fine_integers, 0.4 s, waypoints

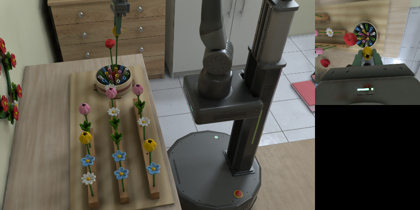R 454 -172 259, 14 22 -97, 10 -97 -20, 30. Base. Camera 505 1096 1030, -12 -71 -69, -98 17 0
45448,-17164,25877,-29192,-1292,-2215,2954,0,0,0

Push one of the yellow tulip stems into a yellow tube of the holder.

45695,-16780,23989,-29193,-1290,-2218,2686,3,-4,-1
